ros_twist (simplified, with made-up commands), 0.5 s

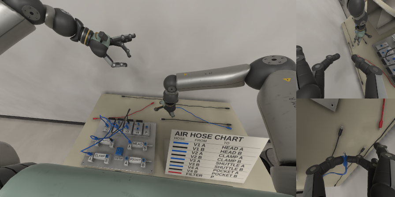R 534 -94 971, 27 -11 -96, 85 49 18, 5, tips 0 -13 128, 23 78 145, 0 9 130, -23 78 145. L 560 157 1323, 21 -76 -62, -74 29 -61, 29, tips 0 24 145, 23 -103 129, 0 -22 147, -23 -101 130. Base. Head 6 49. Camera 134 9 1555, 65 7 -76, 10 -99 0

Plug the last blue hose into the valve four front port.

right_twist: {linear: {x: 0.042, y: 0.035, z: 0.088}, angular: {x: -0.47, y: -0.30, z: 0.89}}
right_gripper: {position: 0.000}
right_thumb: {thumb_x: 0.000, thumb_y: 0.000, thumb_z: 0.000}
right_index: {index_x: 0.000, index_y: 0.000, index_z: 0.000}
right_middle: {middle_x: 0.000, middle_y: 0.000, middle_z: 0.000}
right_ring: {ring_x: 0.000, ring_y: 0.000, ring_z: 0.000}
left_twist: {linear: {x: 0.000, y: 0.000, z: 0.000}, angular: {x: 0.00, y: 0.00, z: 0.00}}
left_gripper: {position: 0.029}
left_thumb: {thumb_x: 0.000, thumb_y: 0.000, thumb_z: 0.000}
left_index: {index_x: 0.000, index_y: 0.000, index_z: 0.000}
left_middle: {middle_x: 0.000, middle_y: 0.000, middle_z: 0.000}
left_ring: {ring_x: 0.000, ring_y: 0.000, ring_z: 0.000}
cmd_vel: {linear: {x: 0.000, y: 0.000}, angular: {z: 0.000}}
head: {pan: 0.00, tilt: 0.00}
